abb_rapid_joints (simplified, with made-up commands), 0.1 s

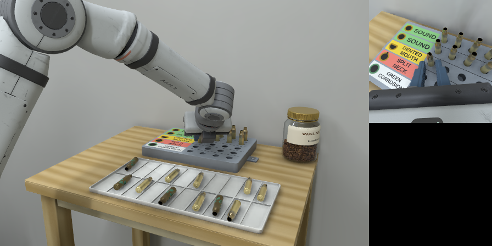R joints -11 25 98 66 48 -102, 644 263 52, 27 74 -62, 94 -35 -1, 19. Torso joints 404. Camera 208 -501 355, 43 86 -29, 89 -45 0
MoveAbsJ [-10.6,24.7,98.3,66.4,47.7,-102.2], v10, fine, tool0;
g_MoveTo 19.3;
Set_torso [403.9];

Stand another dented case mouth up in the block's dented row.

MoveAbsJ [-11.6,23.0,94.9,50.1,48.6,-84.9], v800, fine, tool0;
